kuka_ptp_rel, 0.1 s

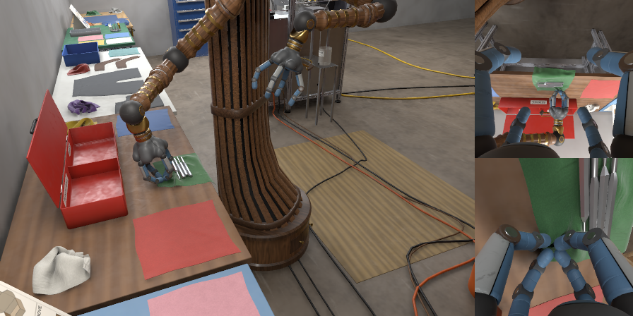R joints -13 -49 82 91 61 -89 -66, -79 -713 867, 18 15 -97, 98 -10 17, 14, tips 0 -20 173, 14 0 171, 0 14 171, -14 0 171. L joints -9 73 -98 117 72 -65 -47, 197 -319 1110, -28 -34 -90, 95 4 -31, 139, tips 0 80 179, 79 0 179, 0 -79 179, -79 0 179. Torso joints 532. Base. Camera 715 -1546 1599, -42 75 -51, 88 47 -3

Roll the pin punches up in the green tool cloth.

R: PTP_REL {A1 0.07, A2 0.00, A3 -0.14, A4 0.16, A5 -0.30, A6 0.13, A7 0.14}
R: GRIP(9.1)
R: SET_thumb({thumb_x 0.0, thumb_y 1.1, thumb_z 1.2})
R: SET_index({index_x 0.8, index_y 0.0, index_z 1.1})
R: SET_middle({middle_x 0.0, middle_y 0.8, middle_z 1.1})
R: SET_ring({ring_x -0.1, ring_y 0.0, ring_z 1.0})
L: GRIP(139.6)
